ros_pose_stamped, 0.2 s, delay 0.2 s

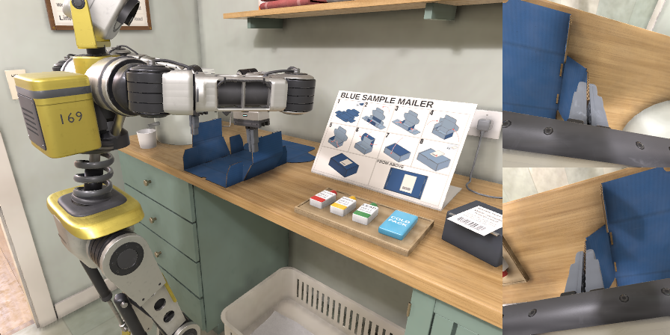R 421 -127 982, 1 -8 -100, -1 100 -8, 2. L 421 187 981, 0 8 -100, -1 100 8, 2. Base. Camera -281 -837 1304, 65 67 -36, 71 -70 -2
right_pose: {position: {x: 0.4211, y: -0.1269, z: 0.9818}, orientation: {x: -0.004, y: 0.999, z: -0.039, w: 0.003}}
right_gripper: {position: 0.0021}
left_pose: {position: {x: 0.4205, y: 0.1868, z: 0.9815}, orientation: {x: -0.005, y: 0.999, z: 0.038, w: 0.000}}
left_gripper: {position: 0.0023}
base: {forward: 0.0000, left: 0.0000, turn_left: 0.000}

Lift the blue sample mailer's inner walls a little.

right_pose: {position: {x: 0.4210, y: -0.1626, z: 0.9593}, orientation: {x: -0.003, y: 0.995, z: 0.097, w: -0.002}}
right_gripper: {position: 0.0421}
left_pose: {position: {x: 0.4206, y: 0.2230, z: 0.9591}, orientation: {x: -0.002, y: 0.995, z: -0.097, w: 0.000}}
left_gripper: {position: 0.0423}
base: {forward: -0.0001, left: 0.0000, turn_left: 0.000}
